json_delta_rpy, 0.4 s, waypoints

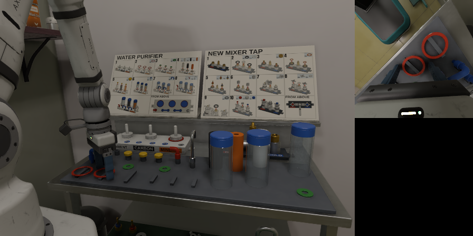R 430 92 27, 0 0 -100, 55 83 0, 78. Camera -92 -338 343, 91 33 -25, 33 -94 -4

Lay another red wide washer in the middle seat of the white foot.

{"arm": {"position": {"x": 0.3, "y": -0.2, "z": -0.4}, "rotation": {"roll": 0.0, "pitch": -0.1, "yaw": 0.0}, "grip": 0.49}}
